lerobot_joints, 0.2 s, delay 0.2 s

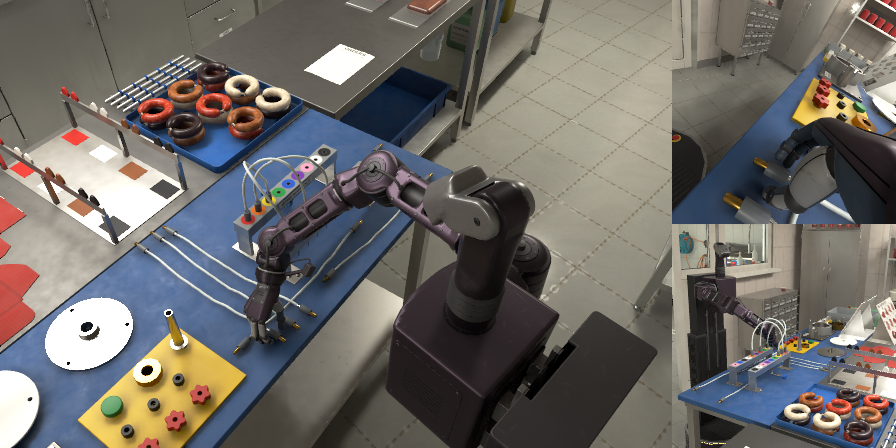R joints 86 12 -127 72 -29 44 107, 439 44 14, -24 -4 -97, -19 98 0, 29, tips 13 19 105, 20 60 105, 5 60 105, -9 34 55, -18 33 50. Torso joints 744. Base. Camera -137 428 1077, 49 -48 -73, -70 -71 0
{"j1.pos": 86.2, "j2.pos": 12.4, "j3.pos": -126.8, "j4.pos": 72.5, "j5.pos": -29.4, "j6.pos": 44.2, "j7.pos": 106.7, "grip.pos": 36, "thumb_x.pos": 12.8, "thumb_y.pos": 18.5, "thumb_z.pos": 104.6, "index_x.pos": 19.7, "index_y.pos": 59.9, "index_z.pos": 105.0, "middle_x.pos": 5.2, "middle_y.pos": 59.9, "middle_z.pos": 104.9, "ring_x.pos": -8.5, "ring_y.pos": 34.0, "ring_z.pos": 55.5, "little_x.pos": -17.7, "little_y.pos": 33.0, "little_z.pos": 49.8, "t1.pos": 743.9, "forward.pos": 0.0, "left.pos": 0.0, "turn_left.pos": 0.0}

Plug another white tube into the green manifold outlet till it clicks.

{"j1.pos": 86.2, "j2.pos": 12.4, "j3.pos": -126.8, "j4.pos": 72.4, "j5.pos": -29.4, "j6.pos": 44.3, "j7.pos": 106.6, "grip.pos": 23, "thumb_x.pos": 12.8, "thumb_y.pos": 24.5, "thumb_z.pos": 104.6, "index_x.pos": 19.7, "index_y.pos": 55.9, "index_z.pos": 105.0, "middle_x.pos": 5.2, "middle_y.pos": 55.8, "middle_z.pos": 104.9, "ring_x.pos": -8.6, "ring_y.pos": 34.0, "ring_z.pos": 54.7, "little_x.pos": -18.3, "little_y.pos": 32.9, "little_z.pos": 49.4, "t1.pos": 743.9, "forward.pos": -0.1, "left.pos": 0.2, "turn_left.pos": 0.0}
